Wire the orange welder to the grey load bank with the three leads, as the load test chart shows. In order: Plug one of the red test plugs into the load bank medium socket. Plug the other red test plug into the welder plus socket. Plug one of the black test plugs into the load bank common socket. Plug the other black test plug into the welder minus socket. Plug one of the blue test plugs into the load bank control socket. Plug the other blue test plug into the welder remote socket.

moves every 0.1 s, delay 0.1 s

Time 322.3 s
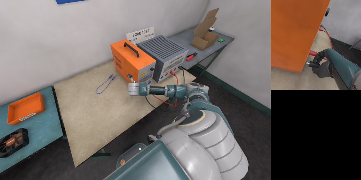C555 R514651353490596525590498543016t514538624i524568625m506571625r490543556l478542551e576596313 E468555

hold
hold
R500499499
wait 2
R500499499499500501500
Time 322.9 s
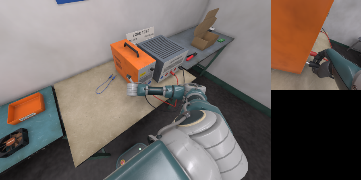C555 R514651353492596526591496542016t515538624i524568625m506571624r490543556l478542551e574598313 E468555

R500498500496500504500
R499498502495500505500
R497498503
R496499504
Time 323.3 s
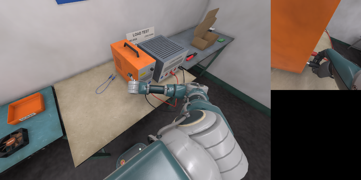C555 R513651354488597522591502542016t515538624i524568625m506571624r490543556l478542551e575597313 E468555

R495499504
R496499503
Rt507524489
hold
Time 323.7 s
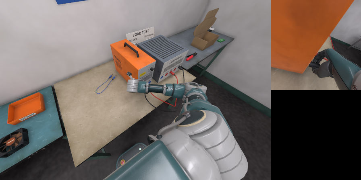C555 R512651356488597521591502542016t513538624i524567625m506571625r490543556l478542551e574597314 E468555

R499499499500500500500
hold
hold
hold
hold
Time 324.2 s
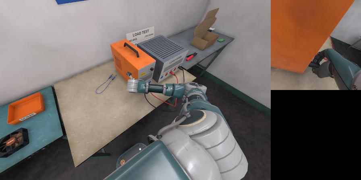C555 R512651355488597521591502542016t514538624i524567625m506571624r490543556l478542551e574597314 E468555

hold
R498500502t508529486i498485495m500486495
R496500505t509535481i497482493m500482493
R493499507i497481494
R492499508t509536480i497481493
R490498509m499481493
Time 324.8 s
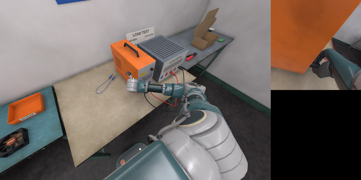C555 R511651357488597521591502542015t513539624i523567624m506571624r490543556l478542551e572597315 E468555

R489499510
R491500510t512535481
R493500507t509536479i499481494
hold
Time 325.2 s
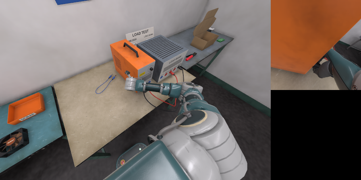C554 R509651359489597520591502542015t511540623i522568624m505572625r490543556l478542551e569598316 E468555

R494500506
R498500503
R501499499
R502499496501499501500
